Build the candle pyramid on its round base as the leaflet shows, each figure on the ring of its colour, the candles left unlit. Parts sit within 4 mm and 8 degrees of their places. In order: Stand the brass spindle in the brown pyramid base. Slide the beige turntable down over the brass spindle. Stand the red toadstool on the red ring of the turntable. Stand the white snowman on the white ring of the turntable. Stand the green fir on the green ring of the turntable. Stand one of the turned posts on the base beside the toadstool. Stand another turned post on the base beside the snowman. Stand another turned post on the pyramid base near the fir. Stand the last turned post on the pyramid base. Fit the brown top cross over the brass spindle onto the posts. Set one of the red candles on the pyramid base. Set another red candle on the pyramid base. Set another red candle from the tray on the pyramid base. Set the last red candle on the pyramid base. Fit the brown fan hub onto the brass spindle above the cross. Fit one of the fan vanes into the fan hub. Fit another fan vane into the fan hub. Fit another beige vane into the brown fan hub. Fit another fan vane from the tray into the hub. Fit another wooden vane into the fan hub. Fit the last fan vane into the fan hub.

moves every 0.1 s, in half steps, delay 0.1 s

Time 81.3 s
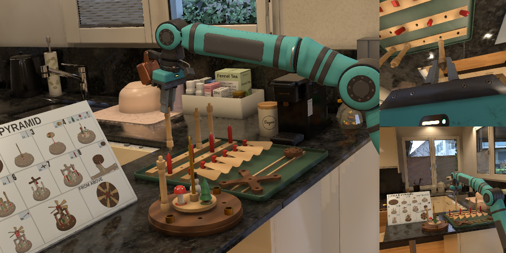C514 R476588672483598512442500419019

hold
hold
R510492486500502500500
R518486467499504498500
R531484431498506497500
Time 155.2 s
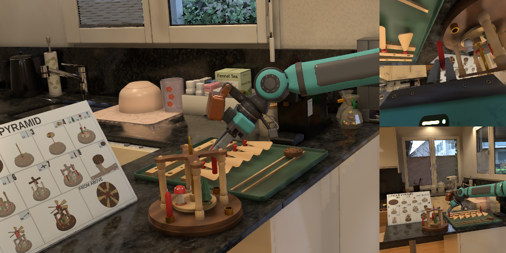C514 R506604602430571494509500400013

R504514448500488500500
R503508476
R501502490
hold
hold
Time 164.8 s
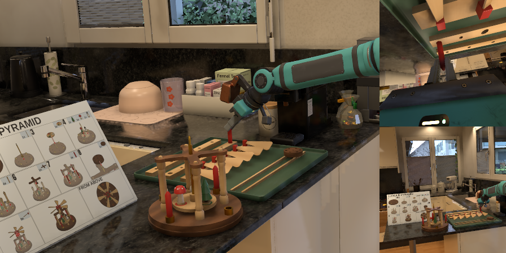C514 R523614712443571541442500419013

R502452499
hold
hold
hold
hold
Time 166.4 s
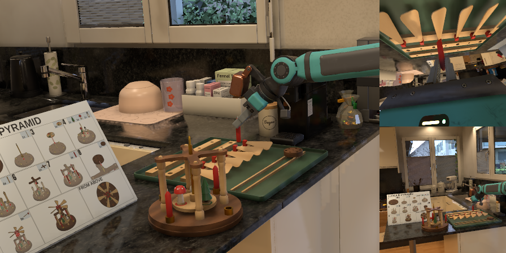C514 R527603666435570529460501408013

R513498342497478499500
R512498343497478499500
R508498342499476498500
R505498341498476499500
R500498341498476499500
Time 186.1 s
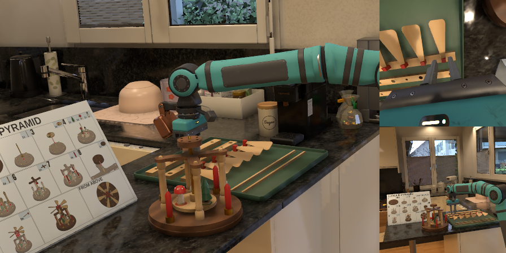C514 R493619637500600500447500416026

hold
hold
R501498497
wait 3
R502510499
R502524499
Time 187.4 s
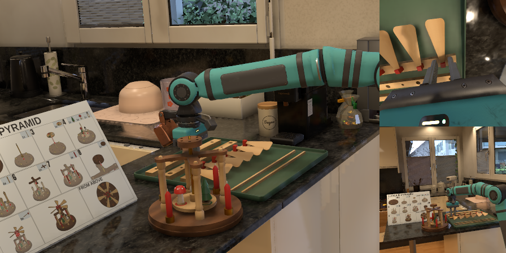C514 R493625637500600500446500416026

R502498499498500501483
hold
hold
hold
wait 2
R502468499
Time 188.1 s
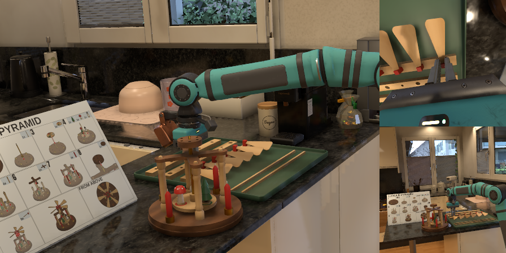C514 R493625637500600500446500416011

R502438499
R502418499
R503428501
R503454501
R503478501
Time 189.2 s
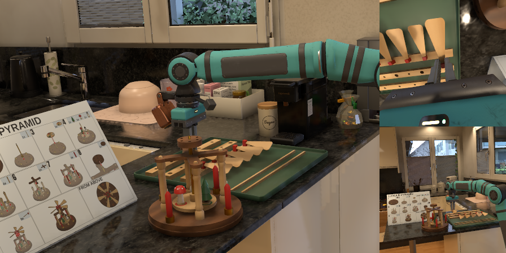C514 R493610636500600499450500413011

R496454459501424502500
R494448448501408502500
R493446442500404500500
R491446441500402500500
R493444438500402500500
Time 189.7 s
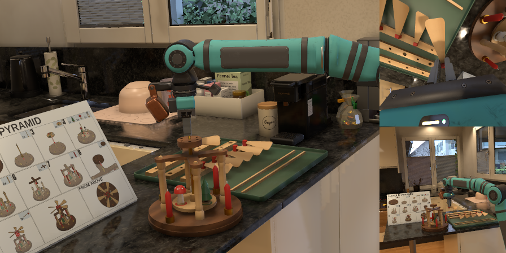C514 R491600626499600500512500401011

R495444436500402500500
R495444434498402499500
R494444434498402499500
R494444434498402499500
R496444433500404500500
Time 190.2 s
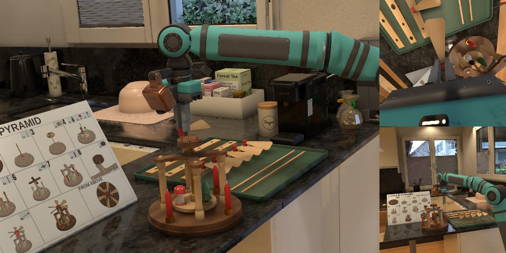C514 R489588611500600500579500438011

R498446432498404501500
R498450433498404501500
R498454434498402501500
R498458436500402500500
R498462434500402500500
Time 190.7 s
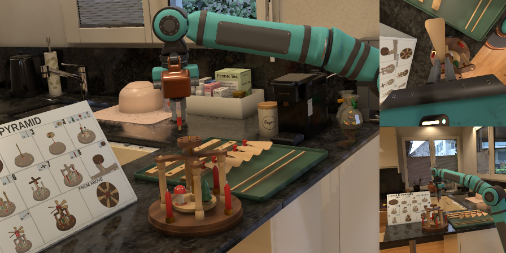C514 R487576595500600499599500511011

R498470435500404498500
R500478436499404497500
R502490442498406499500
R504502448498412499500
R504512463499434499500
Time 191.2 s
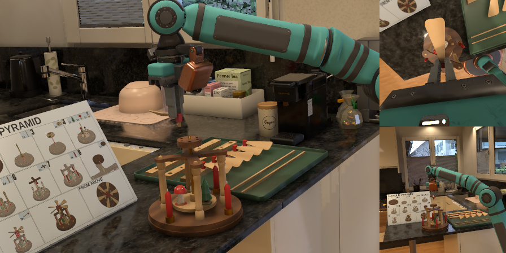C514 R487572581501600500564499577011

R504518478500460500500
R502514492498482501500
hold
hold
hold
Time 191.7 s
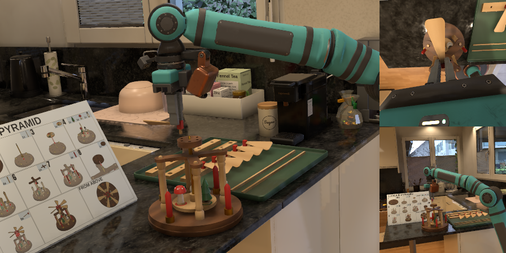C514 R487575577502600499543500590011

R503498501
R504500500
R504502500
R504506500
R504508503
R504510503
R504510503
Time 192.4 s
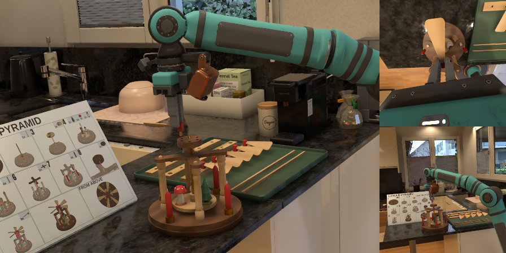C514 R487576576502600499543500590011

R503512501
R503512501
R503510501
R503508501
R503506501
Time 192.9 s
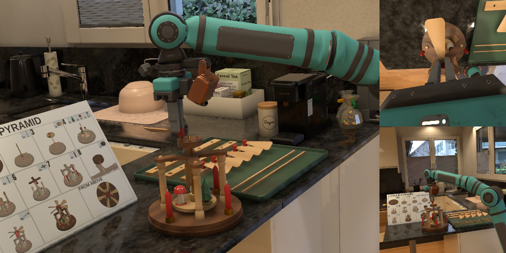C514 R487580577502600499543500590011

hold
hold
hold
hold
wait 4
R505498502500500500505
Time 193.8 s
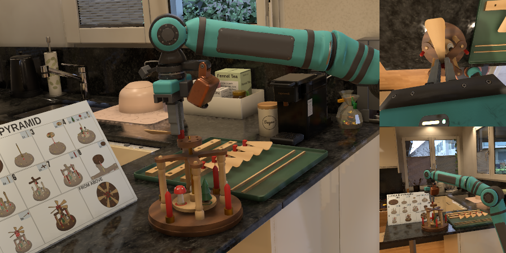C514 R487581577502600499543500590011

hold
hold
hold
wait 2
R503480501
R504462503500502500500
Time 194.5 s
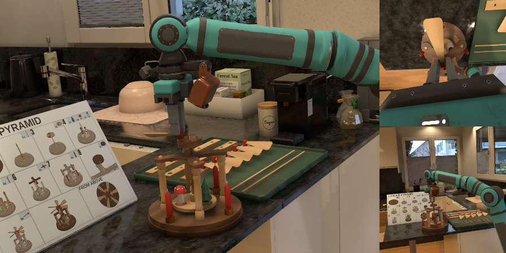C514 R487581577502600499543500590016

R505448511500514500500
R507450523500530500500
R509468545500556500500
R511490563500578500510
R514514576500592500500
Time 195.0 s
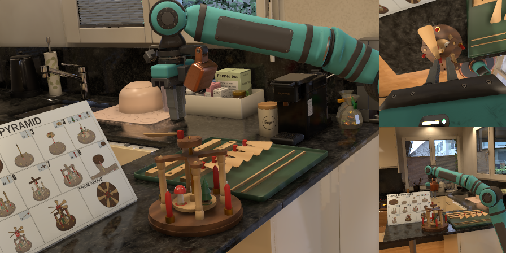C514 R488572580502600499558500582016

R517528577501596501500
R518538578502598501500
R516542578502598501500
R516548578500598500500
R517550579500598500500
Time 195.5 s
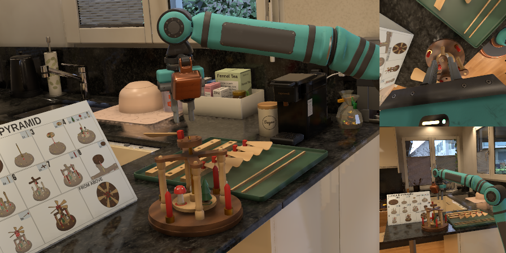C514 R491580599501600499599500512026

R519554579502598500500
R519554578502598500500
R520556580502596499500
R520554579500596500500
R520556578501598502500
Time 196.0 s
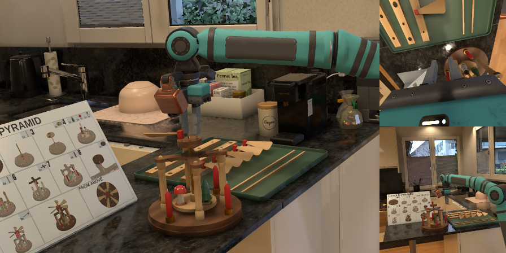C514 R494592615500600499583499445026

R520556576503598500500
R521556576501598498500
R519554575501598498500
R519554574500598500500
R520552572502596500500
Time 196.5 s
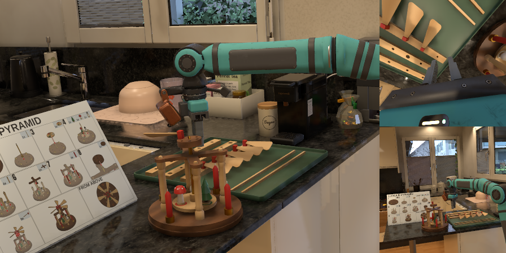C514 R498605633501600499521499402026

R517550565502590500500
R516544559502582500500
R511538543500562500500
R508526527501540502500
R504514512501518502500
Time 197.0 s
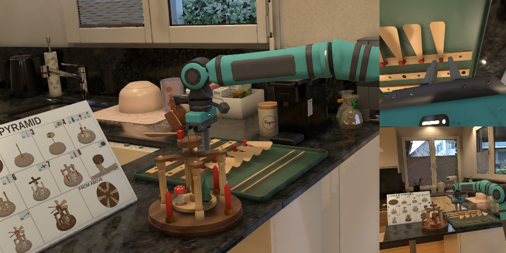C514 R502617648500600499451499413026

hold
R503498501
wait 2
R502510499502500499500
R502524499
R500534500
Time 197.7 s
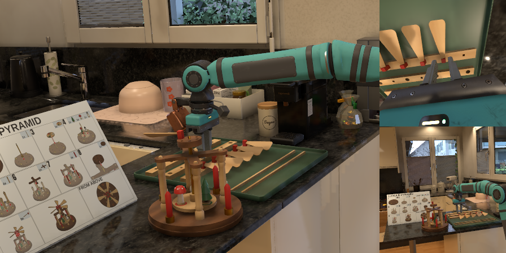C514 R502619649500600500447500415026

R502530499
R503518501
R502506499
hold
R502498499500500500483
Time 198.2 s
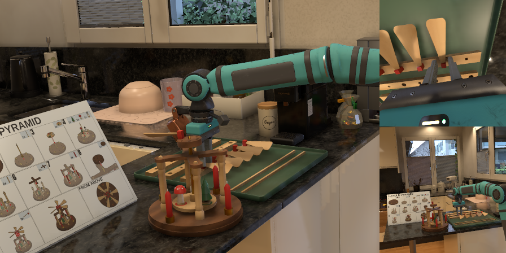C514 R502625649500600500447500415026

hold
hold
hold
hold
R502498499500500500497
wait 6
R502468499
R502440499
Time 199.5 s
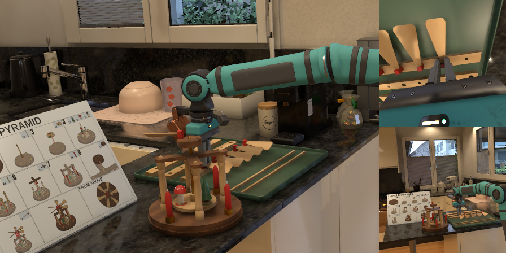C514 R502625649500600500447500415011

R502420499
R502428499
R502452499
hold
hold
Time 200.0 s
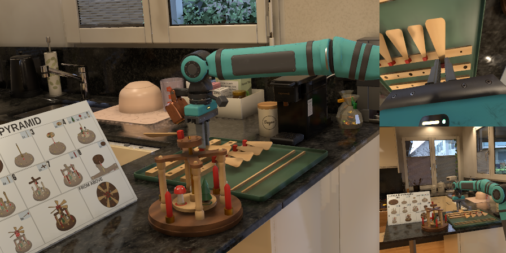C514 R502611649500600500447500415011

hold
R503488489
R502474473
R503456444500498500500
R502442416500494500500
R503430395500492500500
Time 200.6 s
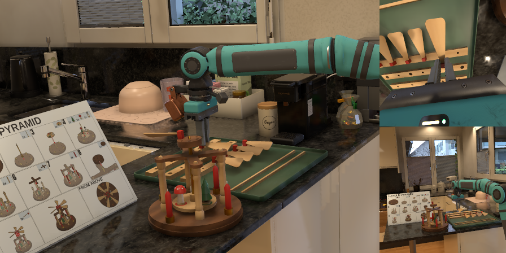C514 R502608645500600500447500415011

R504424383500492500500
R505422381500492500500
R504424381500492500500
R501424381498492501500
R501424379498494501500
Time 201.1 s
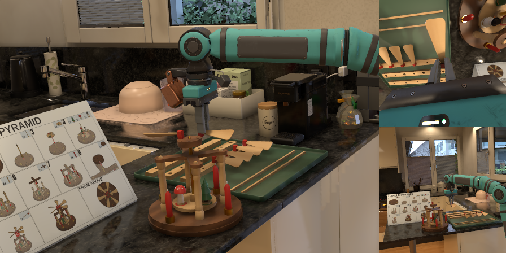C514 R502592619500600501453501412011

R500426378498494501500
R500432377500494500500
R498440374500494500500
R497450373500494500500
R495468381
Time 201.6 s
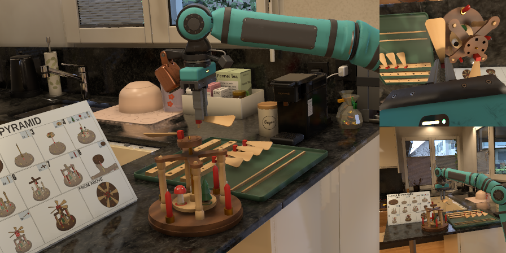C514 R501576591500600501457501410011

R495488399497496499500
R496508432
R499516463
R503512486
hold
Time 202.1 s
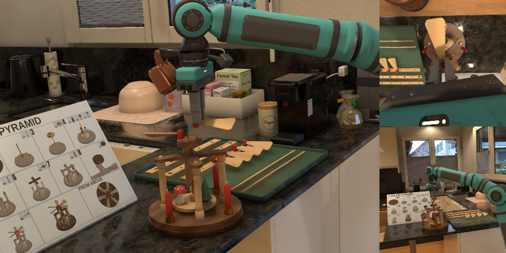C514 R500574570500600501460501408011

hold
hold
hold
R503498501
hold
R503498503
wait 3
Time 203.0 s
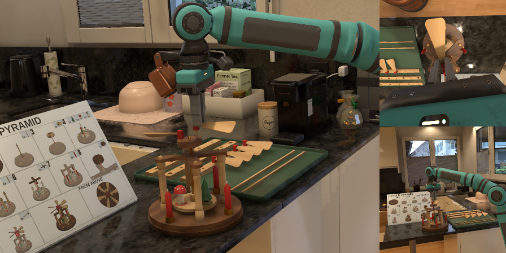C514 R500575570500600500460501408011

hold
R503500501
R503502503
R503506503
R503508503
R503510501
R503510501
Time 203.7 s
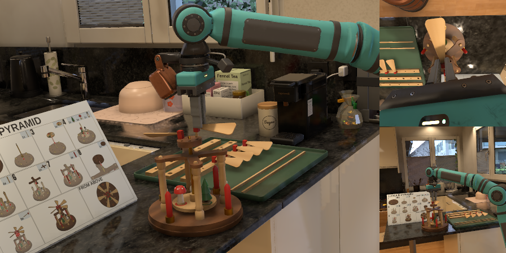C514 R500576570500600500460501408011

R504510500
R504510500
R504510500501498502500
R503508503501488502500
R505504507500474500500
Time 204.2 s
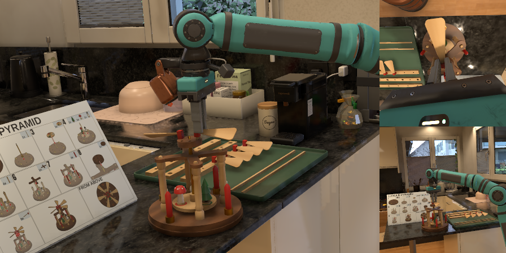C514 R500579570500600500460501408011

R505502511500464500500
R506500511500462500500
R505500511500462500500
R506500509500466500500
R505500507500476500500
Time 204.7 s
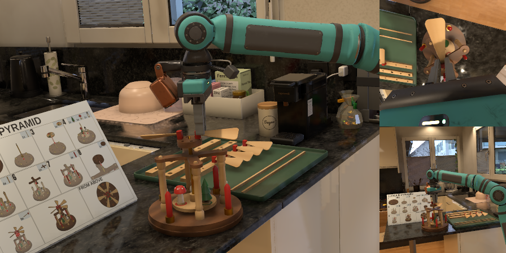C514 R501580572500600501484501401011

R504498504
hold
hold
hold
R502496500500500500505
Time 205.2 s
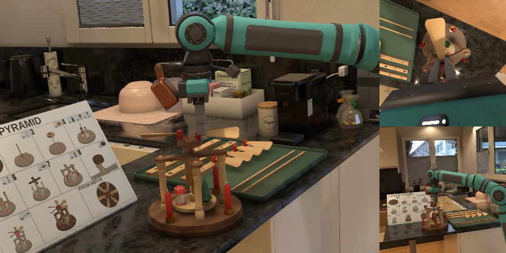C514 R501581572500600501495501400011

hold
hold
R504498502
hold
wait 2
R502480500
